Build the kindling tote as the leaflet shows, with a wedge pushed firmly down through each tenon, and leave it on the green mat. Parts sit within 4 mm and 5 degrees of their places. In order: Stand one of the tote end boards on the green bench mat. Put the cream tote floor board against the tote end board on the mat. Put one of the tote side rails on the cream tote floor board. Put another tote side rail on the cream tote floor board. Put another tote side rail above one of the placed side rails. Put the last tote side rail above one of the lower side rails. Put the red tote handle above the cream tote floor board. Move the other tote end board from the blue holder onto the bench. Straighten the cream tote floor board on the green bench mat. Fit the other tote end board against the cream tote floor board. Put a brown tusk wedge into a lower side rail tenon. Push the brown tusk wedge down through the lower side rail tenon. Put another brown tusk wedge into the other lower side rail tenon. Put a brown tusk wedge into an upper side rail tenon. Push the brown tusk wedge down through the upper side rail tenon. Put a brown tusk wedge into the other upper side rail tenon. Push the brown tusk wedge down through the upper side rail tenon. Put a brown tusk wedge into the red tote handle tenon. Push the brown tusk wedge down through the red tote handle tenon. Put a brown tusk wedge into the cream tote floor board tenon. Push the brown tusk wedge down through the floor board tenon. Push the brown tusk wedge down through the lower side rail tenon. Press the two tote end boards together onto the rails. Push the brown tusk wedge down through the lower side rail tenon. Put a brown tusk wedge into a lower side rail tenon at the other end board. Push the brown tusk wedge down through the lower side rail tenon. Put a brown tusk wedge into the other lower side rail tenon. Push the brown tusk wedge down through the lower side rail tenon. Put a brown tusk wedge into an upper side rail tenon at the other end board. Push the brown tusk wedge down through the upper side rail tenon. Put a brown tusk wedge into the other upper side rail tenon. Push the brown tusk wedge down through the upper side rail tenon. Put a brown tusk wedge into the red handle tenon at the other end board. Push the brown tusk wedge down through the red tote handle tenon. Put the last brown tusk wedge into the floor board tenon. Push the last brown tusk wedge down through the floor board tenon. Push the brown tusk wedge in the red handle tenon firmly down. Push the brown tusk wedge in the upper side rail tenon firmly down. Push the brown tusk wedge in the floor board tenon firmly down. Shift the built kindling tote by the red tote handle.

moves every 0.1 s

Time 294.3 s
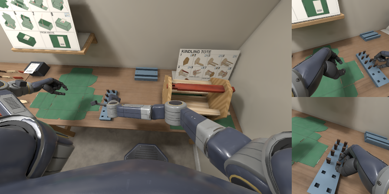C561 R436670331458591503506500600008t515530624i515563626m506544574r490540566l478539560e532608290 L378633335550587497494500400008t515470625i515437626m506456575r490460566l478461560e401613260 E504560

Rt500505500i500494500
Ri501493500
Rt500504500i501493499
Rt500504500i501493499
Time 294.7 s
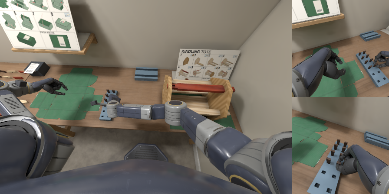C561 R436670331458591503506500600000t515535624i516556626m506543574r490540566l478539560e532608290 L378633335550587497494500400008t515470625i515437626m506456575r490460566l478461560e401613260 E504560

Rt501500500i500497500
Rt501505498i501495498m500500499l500500499
Rt501509497i502491496m500500497r500500497l501500497
Rt501512496i502489495
